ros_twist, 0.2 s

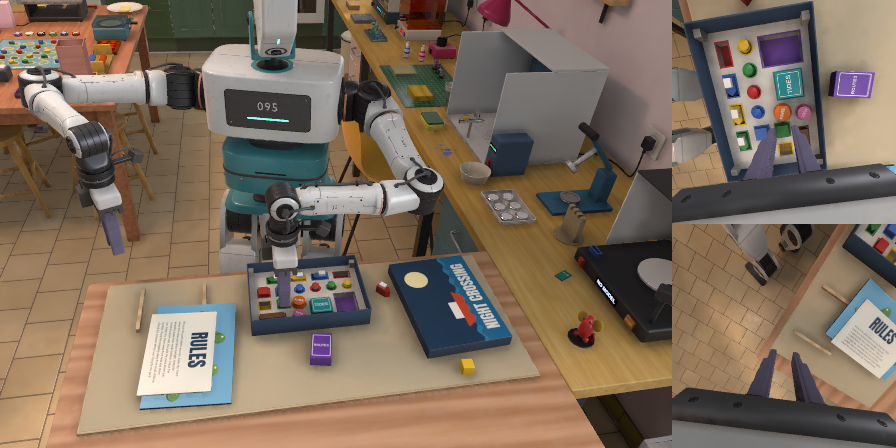R 431 -290 152, 0 0 -100, 78 63 0, 28. L 444 85 58, 0 0 -100, 96 26 0, 28. Base. Camera 1299 240 931, -79 -4 -61, -9 99 5

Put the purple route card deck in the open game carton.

right_twist: {linear: {x: 0.000, y: 0.000, z: 0.000}, angular: {x: 0.00, y: 0.00, z: 0.00}}
right_gripper: {position: 0.028}
left_twist: {linear: {x: 0.136, y: 0.121, z: 0.117}, angular: {x: 0.03, y: 0.01, z: -0.20}}
left_gripper: {position: 0.068}
cmd_vel: {linear: {x: 0.000, y: 0.000}, angular: {z: 0.00}}
